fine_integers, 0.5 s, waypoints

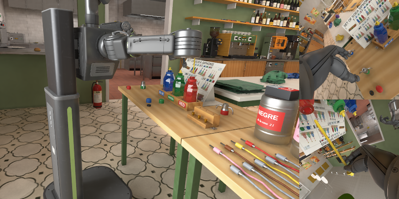R 556 -224 1102, 92 -29 25, 33 94 -13, 2, tips 11 30 105, 19 48 106, 4 43 103, -8 34 53, -17 33 48. L 543 301 1052, 0 0 -100, -93 36 0, 63, tips 13 -2 105, 20 -77 105, 5 -77 105, -8 -34 55, -18 -33 50. Base. Camera -359 -973 1123, 61 75 -28, 78 -62 5
55638,-22446,110208,1080,13180,-3714,223,1146,3043,10547,1912,4759,10609,354,4292,10326,-788,3381,5340,-1716,3276,4795,54343,30115,105185,17754,-25885,-63,6292,1316,-168,10467,2014,-7717,10536,540,-7725,10546,-802,-3401,5500,-1762,-3284,4983,0,0,0

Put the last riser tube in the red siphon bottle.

55804,-22449,101089,611,13601,-3890,0,1156,3961,10283,1921,4583,10576,400,3824,10081,-794,3389,5334,-1737,3277,4829,54325,30082,105182,17752,-25884,-53,6291,1310,-192,10469,2011,-7735,10534,537,-7742,10547,-804,-3399,5505,-1742,-3294,4986,11,3,0
